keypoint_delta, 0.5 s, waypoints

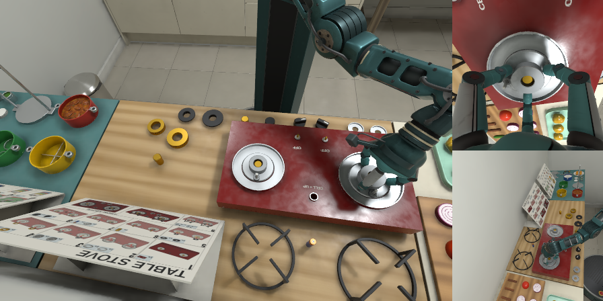R 316 567 235, 0 100 0, 78 0 62, 61, tips 0 -39 152, 33 19 152, -33 19 153. Base. Camera 654, -7 87 49, 100 8 0

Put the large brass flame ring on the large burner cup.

R493482502492500494508500505t500494500i505503500m495503500
